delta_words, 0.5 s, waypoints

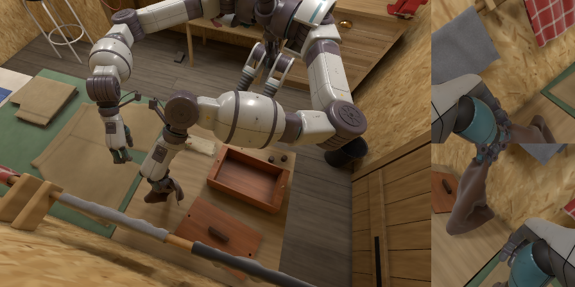R -329 726 363, 0 100 0, 3 0 -100, 40, tips 21 28 153, 30 88 155, 5 88 155. L -154 612 213, -3 100 -5, 48 6 88, 0, tips 20 -48 154, 30 -64 155, 5 -61 154. Camera 1690, 2 88 48, 100 -2 0

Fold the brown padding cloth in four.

R near 1 open 1t500500500m500500500 L right 14 up 68 away 16 tipnear 4 cw 8 tipleft 3 open 1t506462482i498527487m502510495
